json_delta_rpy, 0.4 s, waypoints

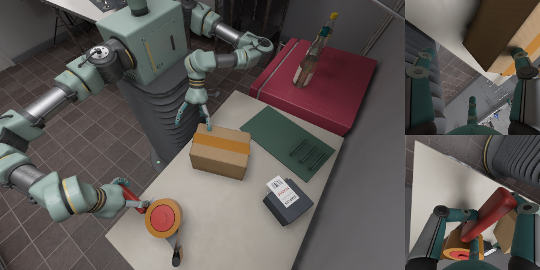R 348 -491 145, -2 23 -97, 6 97 22, 66, tips 0 3 129, 49 33 147, -49 36 146. L 312 -90 126, 20 -42 -89, 96 -12 27, 142, tips 0 83 146, 71 -41 147, -71 -41 146. Base. Camera 661 -438 754, -37 41 -83, 79 61 -6

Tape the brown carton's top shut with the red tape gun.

{"right": {"position": {"x": 52.2, "y": -68.7, "z": -59.7}, "rotation": {"roll": -13.4, "pitch": -8.4, "yaw": 6.7}, "grip": 0.36, "thumb": {"thumb_x": 0.0, "thumb_y": 14.6, "thumb_z": -15.7}, "index": {"index_x": -4.8, "index_y": -15.7, "index_z": 0.4}, "middle": {"middle_x": 2.3, "middle_y": -16.1, "middle_z": -0.1}}, "left": {"position": {"x": -3.6, "y": 1.0, "z": -9.2}, "rotation": {"roll": 1.5, "pitch": 3.2, "yaw": -0.2}, "grip": 0.94, "thumb": {"thumb_x": 0.0, "thumb_y": -19.5, "thumb_z": 5.7}, "index": {"index_x": -0.1, "index_y": 0.0, "index_z": 0.1}, "middle": {"middle_x": -0.4, "middle_y": -0.1, "middle_z": -0.1}}, "base": {"forward": 0.3, "left": 0.2, "turn_left": 0.0}}
